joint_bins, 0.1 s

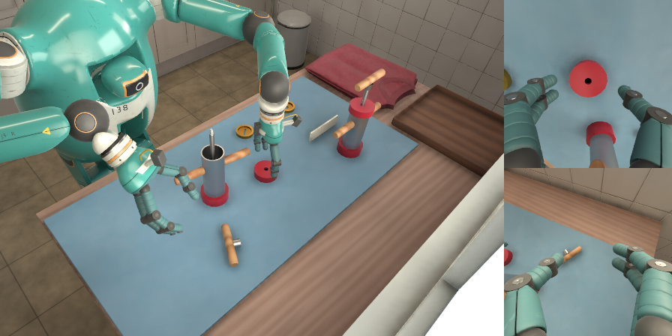R joints 84 82 -62 119 67 -60 141, 551 -234 1081, 68 17 -72, 26 -97 2, 69, tips 0 -44 146, 12 43 146, -12 43 146. L joints 85 39 -63 78 -99 94 17, 536 105 932, 0 0 -100, 79 -62 0, 86, tips 0 52 146, 12 -51 147, -12 -51 146. Torso joints 478. Base. Camera 893 -536 1683, -36 57 -73, 82 57 4

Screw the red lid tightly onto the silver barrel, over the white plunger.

128 128 128 128 128 128 128 141 128 128 128 128 128 128 128 128 128 126 127 127 128 126 125 128 174 128 128 128 128 128 128 128 128 128 128 128 128 128
